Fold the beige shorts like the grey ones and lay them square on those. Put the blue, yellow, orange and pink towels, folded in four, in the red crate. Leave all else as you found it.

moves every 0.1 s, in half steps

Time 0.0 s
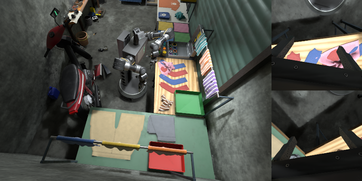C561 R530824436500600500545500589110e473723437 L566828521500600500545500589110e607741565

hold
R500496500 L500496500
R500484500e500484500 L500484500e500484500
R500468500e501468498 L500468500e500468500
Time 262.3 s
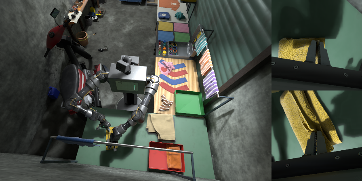C561 R441861319532583455413545521003e363777363 L445861278466587464407464501007e517777334

hold
L501500498
R502502501502500501500
hold
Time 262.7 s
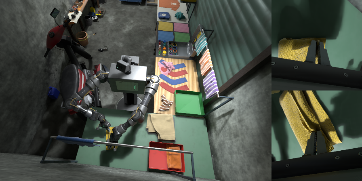C561 R441862319532583454413545522003e362778364 L445862278466587464407465501007e516777334

hold
R496504499 L496502499
R491504499 L490502497
R486504499 L482502497
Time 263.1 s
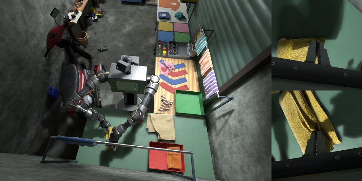C561 R440862319532583454413545522003e362777364 L444862278466587464407464501007e515777335

R481504499502500501510 L481502496500500500497
R483504500502500501504 L484502495
R488502499500500500509 L487500498500502500505
R491498499 L491500499
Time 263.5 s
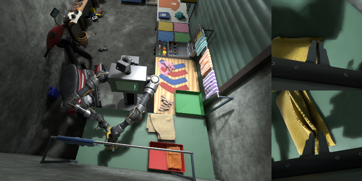C561 R437863319532583455413545522006e360778366 L441862277466587464407465502005e510779338

R494498498500500500514 L493500500500500500515
R494498498 L493500500
R494498498500500500505 L493498500500500500505
R491496499 L490496500500500503500
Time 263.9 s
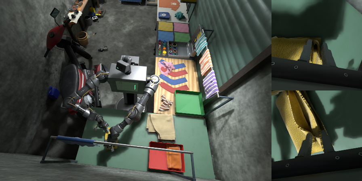C561 R436862318532583455413545522024e358777367 L440862277466587464407465502025e508780339

R490492500500500500503 L488492499500500507503
R488484499 L488486499499500509500
R490476500500500500503 L493476500499500509503
R496464502 L498464503500500507500
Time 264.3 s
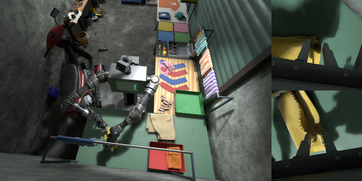C561 R433859318532583455413545522031e357775369 L437859277462585464408460502031e510778338

R501454506 L502454504
R505454506 L504454505e519458487
R505462506 L504462508e514460491
R504478505 L504478505e509478494
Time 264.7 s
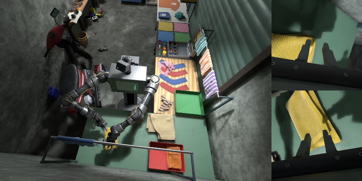C561 R434851319532583454413545522031e356769369 L438850278460584464409458502031e515770335

hold
L500500500500500500500
hold
hold
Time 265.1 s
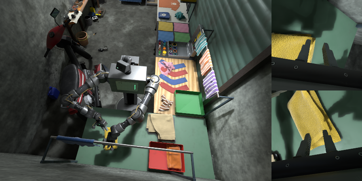C561 R434850320532583455413545522031e356769369 L438849278460584464409458502031e515770334

hold
hold
R494496498500502497500 L502500507502494501503
R485492497499508494503 L504502515506486502507
R476486495499512487500 L504502525510476503500
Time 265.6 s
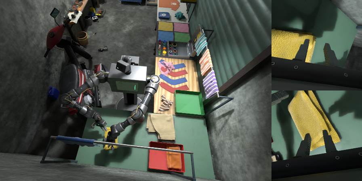C561 R433849319532583454415547524031e354769371 L438849279461585463410457497038e516770334

R471482496497516483504 L504504532515468503504
R466480495497518480500 L506504536515466503500
R466480495497518480500 L506504539515464506503
R468480494497518480500 L506504536515464506500
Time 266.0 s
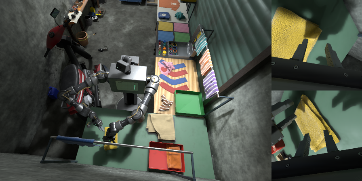C561 R426845318537577448425558533035e347770381 L439850286467587464415456472045e516770334

R469480495497518480500 L506504536516466505504
R468480494497518480500 L506504536515466503500
R466480495497518480503 L506504536515466503504
R466480492497518480500 L505506538515466503500
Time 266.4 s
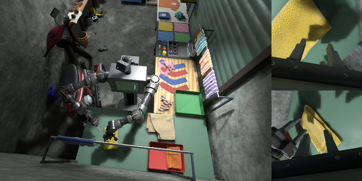C561 R418840317540570441441569541035e342771391 L440851295474590466428458444053e515772334

R468482494497518483504e482496539 L506504539516466505504
R468482494497518483500 L507504537515466506500
R466480495497518480500 L507504537514466505504
R465480494497518480500 L506506536515466503500
